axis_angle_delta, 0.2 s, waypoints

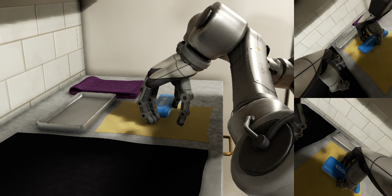R 586 -224 51, 1 0 -100, 100 3 1, 51, tips 13 16 134, 25 84 136, 7 84 135, -11 83 131. L 537 -45 82, 0 0 -100, -98 17 0, 45, tips 14 -20 134, 25 -81 136, 6 -82 135, -11 -83 131. Base. Camera 415 616 354, 24 -92 -32, -97 -24 -2

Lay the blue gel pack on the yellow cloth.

right position: 0.2 0.3 -1.8; rotation: -0.04 0.27 0.96 0.3; gripper: 3.6; thumb: 0.1 1.8 -0.2; index: -0.1 -1.0 -0.1; middle: 0.0 -0.6 -0.1; ring: 0.0 -0.3 0.0
left position: 0.0 0.0 0.0; gripper: 4.6; thumb: 0.0 0.1 0.0; index: 0.0 0.0 0.0; middle: 0.0 0.0 0.0; ring: 0.0 0.0 0.0
base: 0.0 0.0 0.0
